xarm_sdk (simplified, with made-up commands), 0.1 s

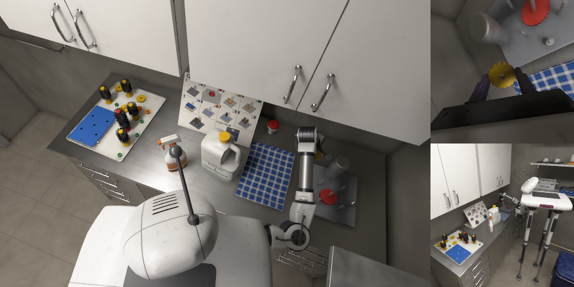R 650 -508 185, 19 -48 -86, -77 47 -43, 54. Base. Camera 68 -78 1124, 53 2 -85, 8 -100 3
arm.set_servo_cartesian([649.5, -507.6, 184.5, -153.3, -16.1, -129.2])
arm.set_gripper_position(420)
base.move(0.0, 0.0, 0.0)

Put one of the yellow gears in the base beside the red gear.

arm.set_servo_cartesian([637.8, -516.3, 161.1, -158.6, -11.8, -135.4])
arm.set_gripper_position(340)
base.move(0.1, 0.1, 0.0)
